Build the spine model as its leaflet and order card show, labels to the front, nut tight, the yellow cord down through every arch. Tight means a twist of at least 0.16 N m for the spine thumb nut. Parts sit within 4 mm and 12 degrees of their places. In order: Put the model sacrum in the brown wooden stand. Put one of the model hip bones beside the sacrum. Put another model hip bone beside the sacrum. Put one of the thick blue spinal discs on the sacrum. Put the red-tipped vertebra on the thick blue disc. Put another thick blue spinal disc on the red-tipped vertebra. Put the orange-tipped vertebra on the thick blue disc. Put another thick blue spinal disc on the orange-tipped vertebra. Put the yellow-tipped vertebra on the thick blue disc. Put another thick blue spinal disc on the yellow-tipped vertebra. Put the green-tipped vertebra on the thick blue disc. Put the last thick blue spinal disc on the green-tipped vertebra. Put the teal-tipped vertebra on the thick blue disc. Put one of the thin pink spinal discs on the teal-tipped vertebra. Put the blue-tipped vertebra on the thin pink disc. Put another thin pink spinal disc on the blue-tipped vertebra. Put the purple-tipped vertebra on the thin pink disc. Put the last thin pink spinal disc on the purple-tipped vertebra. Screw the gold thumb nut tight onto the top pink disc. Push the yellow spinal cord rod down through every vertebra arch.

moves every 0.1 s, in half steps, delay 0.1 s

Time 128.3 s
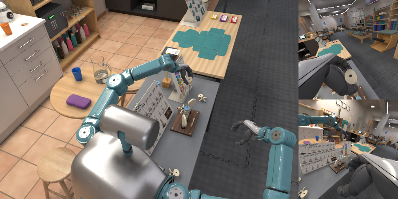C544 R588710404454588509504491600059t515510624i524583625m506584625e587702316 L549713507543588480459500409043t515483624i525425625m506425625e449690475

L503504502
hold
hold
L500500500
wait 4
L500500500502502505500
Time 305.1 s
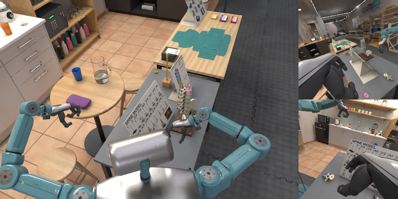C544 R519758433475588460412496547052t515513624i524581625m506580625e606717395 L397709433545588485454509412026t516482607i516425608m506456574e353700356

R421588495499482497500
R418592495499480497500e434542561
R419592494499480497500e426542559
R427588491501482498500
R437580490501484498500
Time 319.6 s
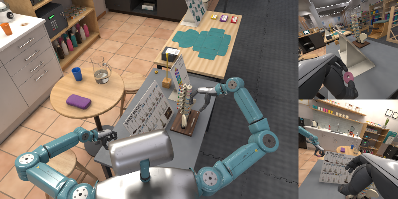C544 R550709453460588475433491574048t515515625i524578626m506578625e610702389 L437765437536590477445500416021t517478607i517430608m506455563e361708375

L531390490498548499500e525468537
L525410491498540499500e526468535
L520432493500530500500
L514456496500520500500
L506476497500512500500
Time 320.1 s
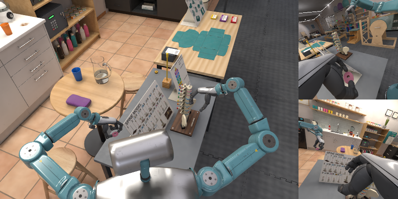C544 R550709453460588475433491574048t515515625i524578626m506578625e610702389 L443741434525590465419500442021t517478607i517430608m506455563e366702383

L503490499
hold
hold
hold
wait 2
B495493505
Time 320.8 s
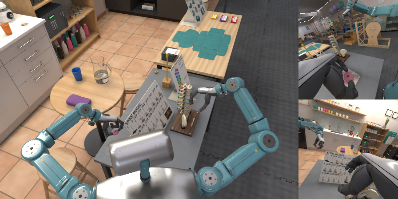C544 R550709453460588475433491574048t515515625i524578626m506578625e610702389 L443739434524590464417500445021t517478607i517430608m506455563e367701384

B487482515
L504498497500500500500 B479470525
B474461532
B470455537
B469453539
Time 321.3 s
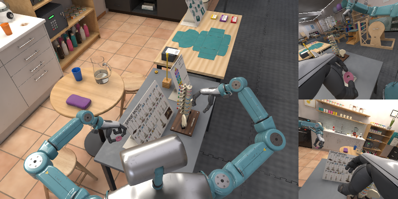C544 R555709449462588471427491568048t515515625i524578626m506578625e618702391 L450739422527590466422500438021t517478607i517430608m506455563e376702368

B470455537
B474462531
B481472523
B489484514
B497495505
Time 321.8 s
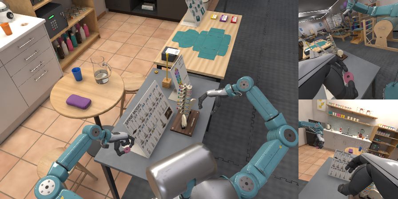C544 R562709445466588467420491559048t515515625i524578626m506578625e633702395 L461738406531590470430500429021t517478607i517430608m506455563e395702342

B502498502
B503493504
B502487508
B502482512
B503477515
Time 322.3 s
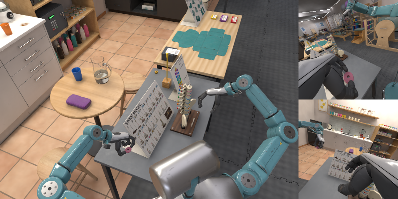C544 R563709448467588466419491557048t515515625i524578626m506578625e635702399 L463739407532590470431500427021t517478607i517430608m506455563e398702341

B504472518
B505468521
B506464524
B507460526
B508457529
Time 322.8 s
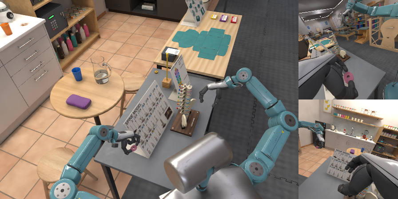C544 R566709459469588464414491551048t515515625i524578626m506578625e642702415 L470739409534590473437500422021t517478607i517430608m506455563e410702339

B509453532
B509449534
B510446536
B510444538
B511441539
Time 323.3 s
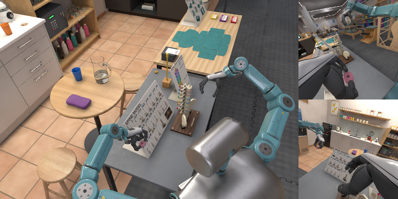C544 R570709477474588460408491539048t515515625i524578626m506578625e650702442 L481739416537590478448500415021t517478607i517430608m506455563e430702338

B512438541
B513435543
B513433544
B513432545
B513431546
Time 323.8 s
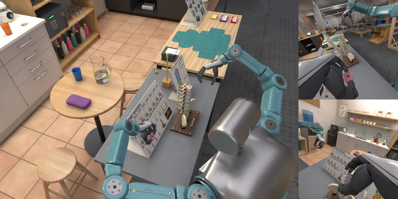C544 R572709502481588456403491523048t515515625i524578626m506578625e657702479 L494739426540590484463500407021t517478607i517430608m506455563e457702340

B514430547
B514429548
B514429548
B514428548
B514428548
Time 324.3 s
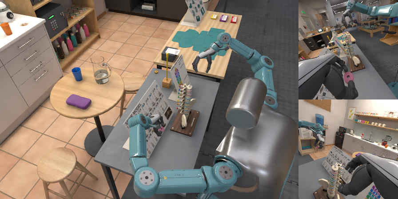C544 R569709528490588454401491505048t515515625i524578626m506578625e656702521 L506739439543590492481500402021t517478607i517430608m506455563e485702348

B514429547
B514430547
B513431546
B513433545
B513435544
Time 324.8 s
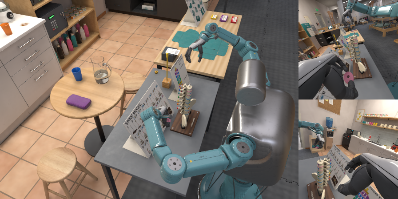C544 R561709553498588452401491487048t515515625i524578626m506578625e648702563 L516739455543590500499500400021t517478607i517430608m506455563e512702361

B512436543
B511438541
B511441539
B511444537
B510447535
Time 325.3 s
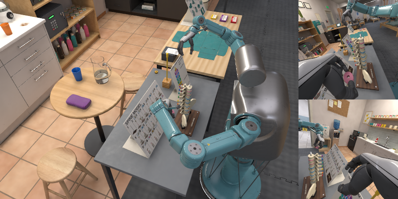C544 R551709574506588453405491471048t515515625i524578626m506578625e635702598 L522739469543590507515500401021t517478607i517430608m506455563e533702377

B509451533
B508454531
B507458528
B507461526
B506465523
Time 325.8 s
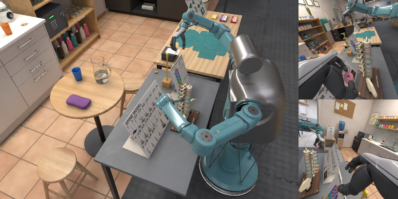C544 R540709589512588454409491459048t515515625i524578626m506578625e618702627 L525739482542590512528500404021t517478607i517430608m506455563e549702393

B505470520
B504475517
B503479514
B503484511
B502488508
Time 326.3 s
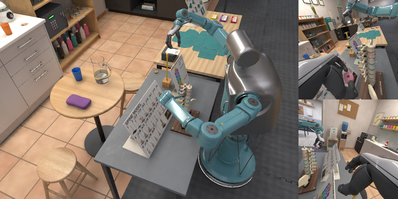C544 R534709596515588455412491454048t515515625i524578626m506578625e611702637 L525739487541590514533500406021t517478607i517430608m506455563e555702400

B501493504
hold
hold
hold
hold
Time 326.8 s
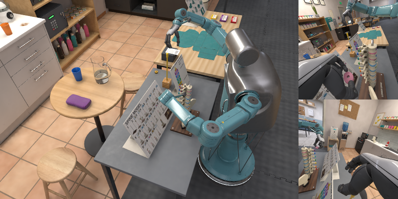C544 R533709597515588455412491453048t515515625i524578626m506578625e609702640 L526739488541590515534500406021t517478607i517430608m506455563e556702402

hold
L506488506500506500500
L515472511500516500500
L530450524500530500500
L544432536500544500500
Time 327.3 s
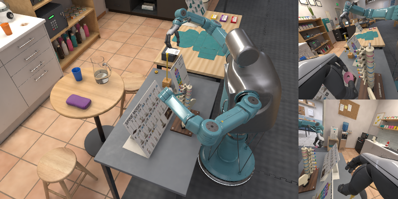C544 R533709597515588455412491453048t515515625i524578626m506578625e609702640 L528735490542590512527500404021t517478607i517430608m506455563e555701404

L557422546500554500500
L566424553500558500500e469458576
L570446555499556497500
L569474552499550497500t498497498
L553498541501538498500
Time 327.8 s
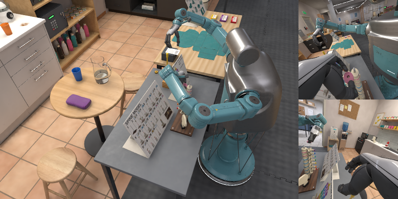C544 R533709597515588455412491453048t515515625i524578626m506578625e609701640 L544717502543590491478500402021t517478607i517430608m506455563e548692421

L536506529500528500500
L521506516500516500500
L511504509500508500500
hold
hold
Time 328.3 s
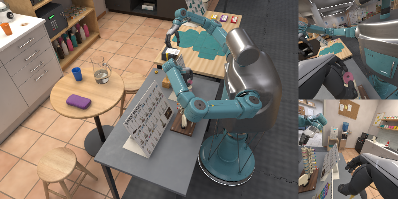C544 R533709597515588455412491453048t515515625i524578626m506578625e609701640 L551718508540590483460500408020t516478607i517430608m506455563e544693431

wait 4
L500500500501502498500
L499500497501506498500
L499504497
L500508500500502500500
L500510500
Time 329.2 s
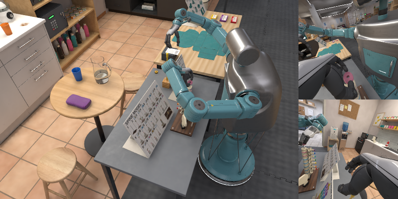C544 R533709597515588455412491453048t515515625i524578626m506578625e609701640 L551719507540590482458501409020t516478607i517430608m506455563e544694431

L500510500
L500512500
L500512500
L500512500
L500510500
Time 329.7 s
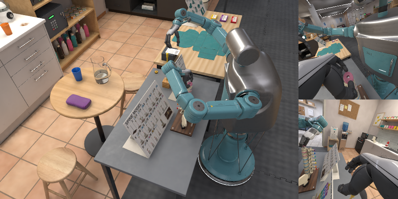C544 R533709597515588455412491453048t515515625i524578626m506578625e609701640 L551722507540590482458501409020t516478607i517430608m506455563e544696431

L500508500
hold
L500502500
hold
hold
L500508500
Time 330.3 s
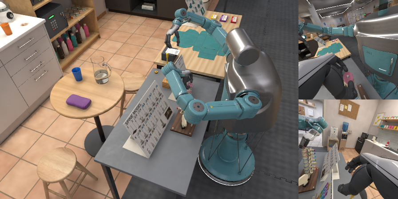C544 R533709597515588455412491453048t515515625i524578626m506578625e609701640 L551723507540590482458501409021t516478607i517430608m506455563e544696431

L500516500499502502500t501498499i501505498e499498502
L500514500t500499500i500502500
L500508500t500501500i500499500
Lt499502500i500498500
Lt499503500i500497500
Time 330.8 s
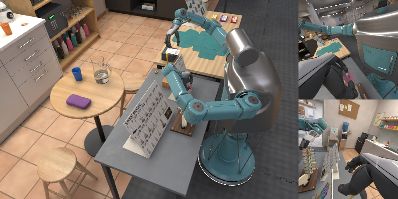C544 R533709597515588455412491453048t515515625i524578626m506578625e609702640 L551726507539590481457500410021t516478607i517430608m506455563e544696430

Lt499503500i499495500m500501503
Lt500502500m500500506
R499502502t500504500i500497500m500497500 L499498502m500500506
R493510508502504501500m500499500 L494486503t501500500m500500506
R488522518504510500500t501509499i500496499m500497499 L488474505m500501505
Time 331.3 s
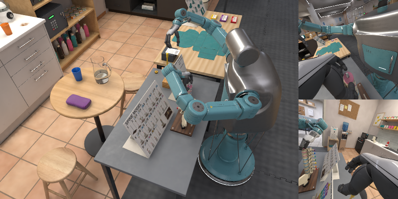C544 R533709597515588455412491453047t515516625i524578626m506577625e609702640 L551726507539590481457500410027t515482607i516425608m506456568e544696430

R476542535508518502500t500502500m500499500 L483462506500498500500i500501500m500501504
R464560548512524502500t500499500i500499500m500499500 L478454499500494500500
R457578561517530503500i500501500 L467458473501482498500
R453588568519534504500 L458470440501466498500m500500501e523486430
R455596569520536502500 L450480405504450497500
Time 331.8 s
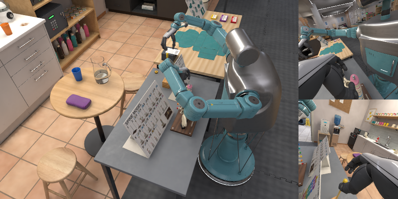C544 R525722607507592461405493468040t515519624i524574625m506575625e611705641 L546716506541590484463501407026t516482607i516425608m506457573e544693431

R458600566521536500500 L445486385504438497500
R462604564521536500500 L444490375504434497500
R465606563521534500500 L446490376504434497500e577512387
R468608562520534497500e484514496 L447490378504434497500e578508402
R466610561519536495500 L447488378504436500500e579514420
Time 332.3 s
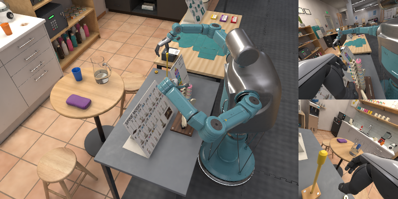C544 R514749626497597477400496499041t515519624i524575625m506575625e611710641 L532713478544589511517504401026t516482607i516425608m506457574e559695401

R465610558519534495500 L449490382504438500500e573514435
R469614556519534495500 L453492391504442500500
R471610552516530495500 L462492412502452501500
R473602544515526494500 L471494433500464500500
R480584532512520495500 L482496458500478500500
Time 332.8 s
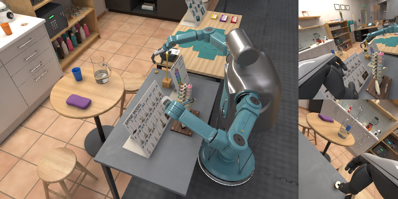C544 R506778641498600494404500528041t515519624i524575625m506575625e601716638 L519710449531588536565508425026t516482607i516425608m506457574e577698384

R487566520508514498500 L489498475499488502500
R493544512 L496498486499494502500
R497526505 L498498495500496500500
R499512502500502500500
R500506500 L498500499
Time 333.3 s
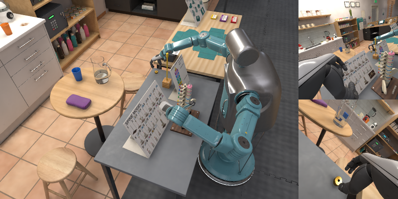C544 R503794647500600500408500538041t515519624i524575625m506575625e594722633 L516709443526588540574508433026t516482607i516425608m506457574e580699383

R500504500
hold
hold
hold
R501514498
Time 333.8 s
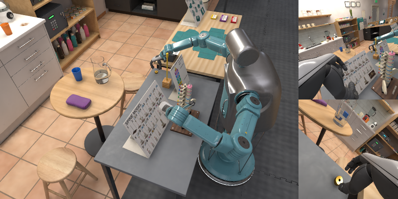C544 R503795647500600500408500539041t515519624i524575625m506575625e593723633 L515709443526588540574508434026t516482607i516425608m506457574e580699383

R501530498502500501500e494506494
R501542498
R498544499t500503500i500498500m500498500
R500534500t500509500i500493500m500492500
R500518500t500512500i500489500m500489500
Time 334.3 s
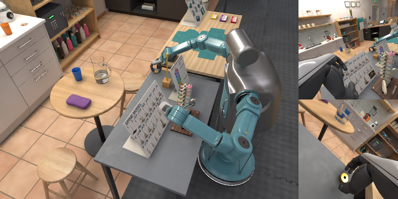C544 R503804647500600500408500539039t515520624i524574625m506574625e591726631 L515709443526588540574508434026t516482607i516425608m506457574e580699383

R500506500t500511500i500489500m500489500
Rt500502499i500501500m500501500
Rt500506497i500501499m500499498
Rt501512496i499499498m500497497
Ri499496499m500495498
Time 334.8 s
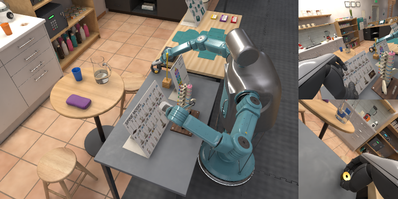C544 R503805647500600500408500539024t515529624i524567625m506568625e591727630 L515709443526588540574508434026t516482607i516425608m506457574e580699383

Ri499495499m500493498
hold
Rt500510498i500495499
R500498500m500493498
R500486500t500511497i499495499
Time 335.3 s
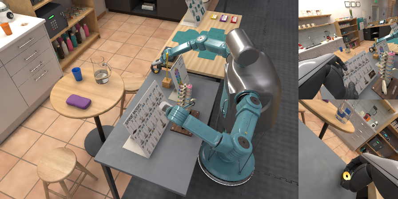C544 R503805647500600500408500539022t516529624i524566625m506567625e591727630 L515709443526588540574508434026t516482607i516425608m506457574e580699383

R500470500
R501452498500498500500
R501436494500494500500
R504414484500488500500i500495499
R508398473500482500500t500512497m500492498
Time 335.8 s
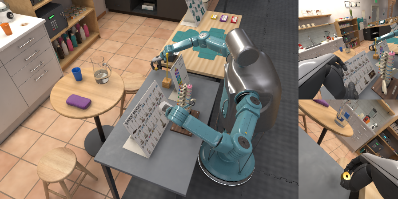C544 R503791645500600501406499535022t516529624i523566625m506567625e595721634 L515709443526588540574508434026t516482607i516425608m506457574e580699383

R512386466498476499500e534452521
R513380461498472499500e530452517
R512378458498470499500i499495499m499492497
R514380455498470499500
R515384449500470500500
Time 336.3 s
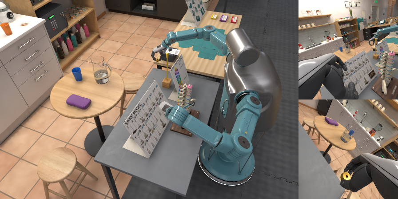C544 R506763636499600500401499514022t515529624i524566625m506567625e602712638 L515709443526588540574508434026t516482607i516425608m506457574e580699383

R518388439500470500500
R521394429498468499500
R523400421499468497500e499468497
R526410412499468497500e496466495
R529418404498468499500
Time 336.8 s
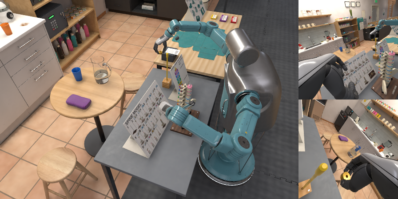C544 R512733616500600501401500483022t515529624i524565625m506567625e604702638 L515709443526588540574508434026t516482607i516425608m506457574e580699383

R532426398498468499500
R532432394500470500500
R533442388500470500500
R536450387499470497500
R537458385499470497500e472470477
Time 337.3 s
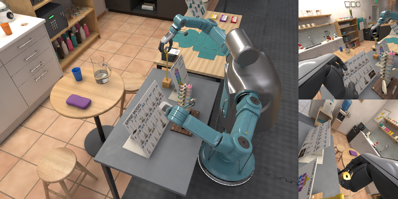C544 R520717591499600501409499459022t515529624i524565625m506567625e600697636 L515709443526588540574508434026t516482607i516425608m506457574e580699383

R538464384498470499500
R541472381498470499500
R541480381498470499500
R541488381500470500500
R542496379500470500500e454476458
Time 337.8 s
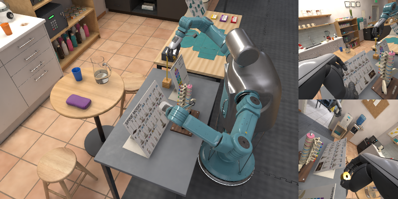C544 R531709560500600500424500435022t515529624i524565625m506567625e590690629 L515709443526588540574508434026t516482607i516425608m506457574e580699383

R544500380498468499500e455476454
R544506380498468499500e451480448
R545510383498470499500e448486441
R544516385498472499500e452484439
R541516394497474501500e456488439
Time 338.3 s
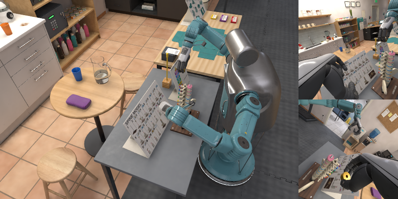C544 R543711528500600501445500417022t515529624i524565625m506567625e577685616 L515709443526588540574508434026t516482607i516425608m506457574e580700383

R535518409499476502500e462494445
R526516432498482499500
R516510454498488499500
R510504474500492500500
R505502487
